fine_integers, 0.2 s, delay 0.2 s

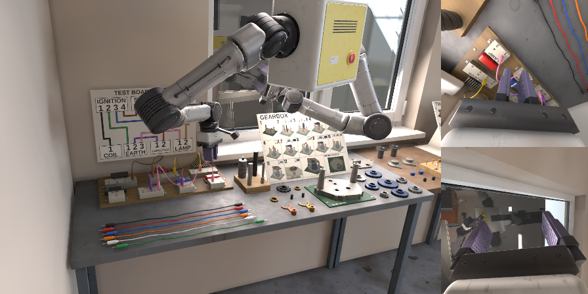R 283 -64 1185, 85 20 48, -52 38 76, 94. L 261 228 915, -7 -2 -100, -22 98 0, 17. Base. Camera -616 1081 1411, 65 -67 -35, -71 -70 3
28276,-6355,118494,4600,10436,11525,9400,26091,22815,91531,3339,-30562,126,1687,0,0,0

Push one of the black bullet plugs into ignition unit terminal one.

28262,-6343,118491,4607,10433,11523,9400,21233,25004,90690,7255,-26704,1428,1687,5,-7,2
